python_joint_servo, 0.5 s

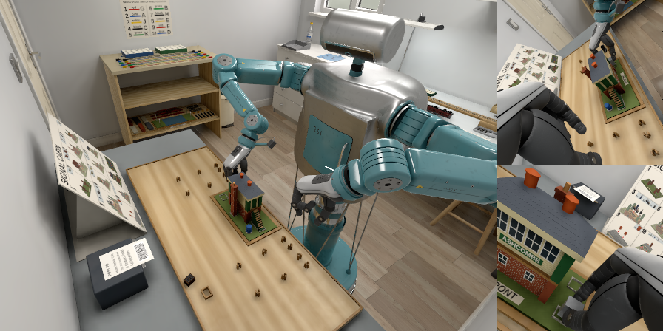R joints 105 36 -117 128 38 -66 113, 456 -85 58, 1 20 -98, 100 0 1, 1, tips 15 34 124, 16 56 126, 6 44 63. L joints 121 65 -101 100 123 -67 -38, 482 264 232, 0 0 -100, -35 94 0, 17, tips 15 -25 124, 15 -70 126, 7 -43 74. Torso joints 284. Base. Camera 844 542 680, -46 -66 -59, -84 54 4
right.servo_j([1.835, 0.633, -2.036, 2.227, 0.662, -1.143, 1.970])
right.gripper.move(0.001)
right.move_thumb(0.015, 0.034, 0.124)
right.move_index(0.016, 0.056, 0.126)
right.move_middle(0.006, 0.044, 0.063)
left.servo_j([2.109, 1.130, -1.767, 1.742, 2.141, -1.172, -0.663])
left.gripper.move(0.017)
left.move_thumb(0.015, -0.025, 0.124)
left.move_index(0.015, -0.070, 0.126)
left.move_middle(0.007, -0.043, 0.074)
torso.move(0.284)
base.move(0.000, 0.000, 0.000)

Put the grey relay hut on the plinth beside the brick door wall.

right.servo_j([1.807, 0.605, -2.039, 2.214, 0.631, -1.182, 2.002])
right.gripper.move(0.000)
right.move_thumb(0.017, 0.046, 0.120)
right.move_index(0.018, 0.045, 0.121)
